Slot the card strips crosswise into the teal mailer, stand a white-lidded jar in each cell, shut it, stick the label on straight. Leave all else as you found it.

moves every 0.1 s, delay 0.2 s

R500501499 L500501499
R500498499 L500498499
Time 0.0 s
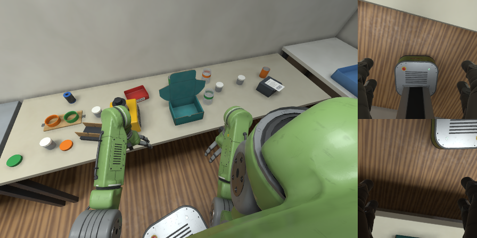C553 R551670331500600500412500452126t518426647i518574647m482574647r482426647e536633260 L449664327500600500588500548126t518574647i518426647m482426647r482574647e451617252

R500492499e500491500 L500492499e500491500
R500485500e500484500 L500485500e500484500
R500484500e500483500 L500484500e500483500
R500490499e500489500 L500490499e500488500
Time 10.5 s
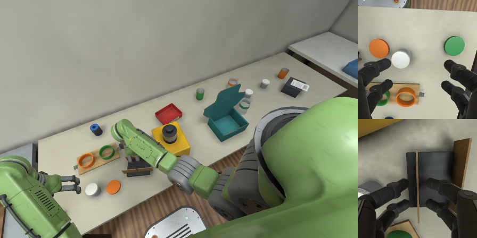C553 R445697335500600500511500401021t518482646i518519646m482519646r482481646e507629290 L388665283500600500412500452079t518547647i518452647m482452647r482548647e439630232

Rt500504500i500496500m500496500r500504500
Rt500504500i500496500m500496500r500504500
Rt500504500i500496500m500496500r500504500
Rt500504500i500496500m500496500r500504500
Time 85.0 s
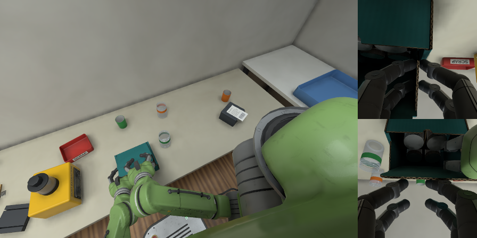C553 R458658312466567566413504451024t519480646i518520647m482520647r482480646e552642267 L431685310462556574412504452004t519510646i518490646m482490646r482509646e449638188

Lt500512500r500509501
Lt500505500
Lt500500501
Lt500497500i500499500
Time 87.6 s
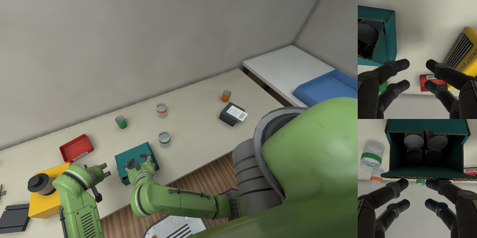C553 R458658312466567566413504451024t519480646i518520647m482520647r482480646e552643267 L414666303480594529415499447024t519520646i518480646m482480646r482520647e453635217

L506493518484505490500
L512495521484503491500
L520499525484502491500
Ri500499500e500501500 L528505526483500491500e492469544
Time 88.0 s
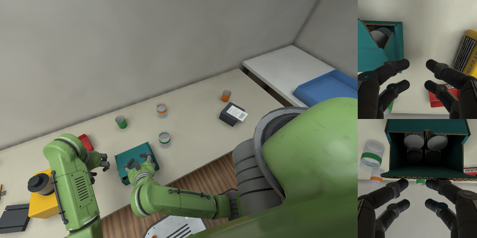C553 R458658312466567566413504451024t519480646i518520647m482520647r482480646e552643267 L416662310496600508411500454024t519520646i518480646m482480646r482520647e445626238

Re500502500 L534509525483500491500e496466543
Re500502500 L534511522483500491500e498469543
Re500502500 L534514521484500491500e499473545
L535517521485500492500e501476547
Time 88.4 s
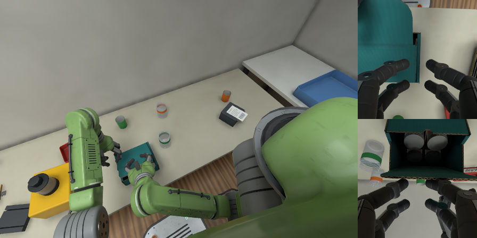C553 R458658312466567566413504451024t519480646i518520647m482520647r482480646e552644267 L429664320508598482411499455024t519520646i518480646m482480646r482520647e442613257

L533518519487500493500e502483543
L526517514490499494500e502491535
L516513507493499496500
hold
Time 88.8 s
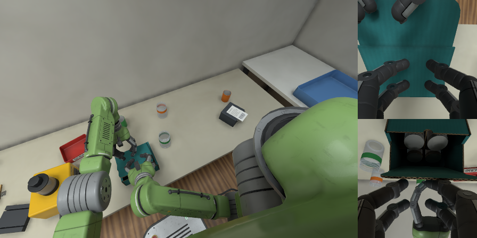C553 R458658312466567566413504451024t519480646i518520647m482520647r482480646e551644267 L443670327518591463411499455024t519520646i518480646m482480646r482520647e443604275

L501503499
hold
hold
Ri500501500 Lt500505501i500495501m500495501r500505501
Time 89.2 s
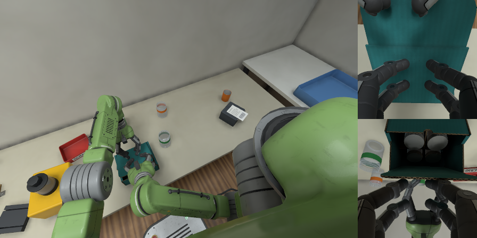C553 R458657312466567566413504451024t519480646i518519647m482520647r482480646e551644267 L444671328520590461411499455024t519520646i518480646m482480646r482520647e443603278

Lt500525504i500475504m500475504r500525504
Lt500553498i500446498m500445498r500554498
Lt500564488i500431487m500433488r500569487
Lt500552481i500443480m500441479r500557480
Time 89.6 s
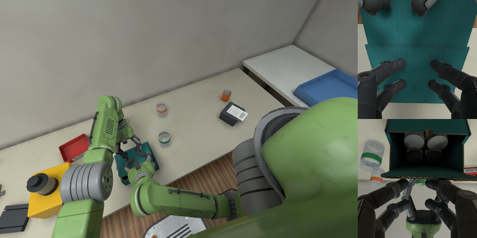C553 R458657312466567566413504451024t519480646i518520647m482520647r482480646e551644267 L444671328520590461411500454070t519544650i518458650m482458650r482542651e443604277

Lt500533482i500463481m500463481r500536481
Lt500516489i500483488r500517488
Lt500509493
Lt500503496
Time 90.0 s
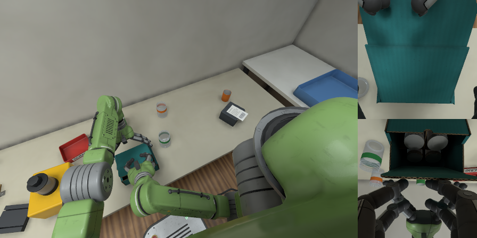C553 R458657312466567566413504451024t519480646i518520647m482520647r482480646e551644267 L444671328520590461411500454126t519596633i518400631m482399630r482600631e443604277

Lt500501497
Lt500501499
L501502498
L503507494
L506513491500500499500
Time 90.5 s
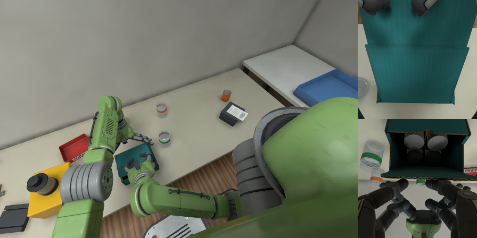C553 R458657312466567566413504451024t519480646i518520647m482520647r482480646e551644267 L444671328520590461411500454126t519601627i518398629m482397629r482603629e443604277

L506515489499500499500
L505514490
L505512492
L504510493
